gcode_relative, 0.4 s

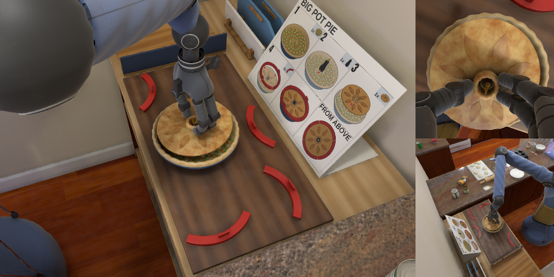R 613 -603 110, 0 0 -100, -25 -97 0, 36, tips 0 -29 176, 15 30 178, -15 30 178. Base. Camera 113 -999 819, 51 36 -78, 58 -81 0

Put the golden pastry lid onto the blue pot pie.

G91 G1 X0.4 Y-1.1 Z-18.1 A0.0 B0.0 C0.0 S21.0
